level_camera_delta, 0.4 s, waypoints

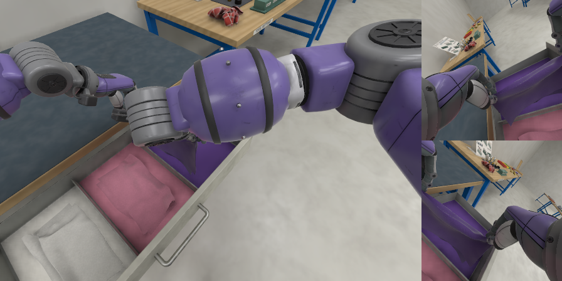R -42 387 288, 2 100 4, 44 -5 90, 0, tips 16 43 123, 22 53 126, 3 50 125, -12 47 122. L -221 387 382, 2 100 4, -49 4 -87, 0, tips 18 -44 122, 22 -58 125, 4 -53 123, -13 -52 122. Base. Head 6 54. Camera 1279, 0 81 58, 100 0 0

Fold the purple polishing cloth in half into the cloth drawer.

R502532501497501502500t503520491i498482492m501493496r500500500 L501533504497501502500t500482492i498514494m500503498r500500500 B500500500
